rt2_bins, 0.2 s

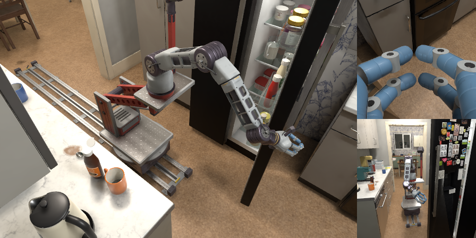R 1081 48 974, 56 66 -50, 76 -65 1, 2, tips 18 -11 144, 18 7 145, -18 9 144, -18 -9 144. Base. Camera 1125 -865 1897, -44 54 -71, 77 64 0

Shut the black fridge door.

0 128 128 128 128 128 128 255 128 148 117 128 101 109 128 101 110 128 155 110 128 128 128
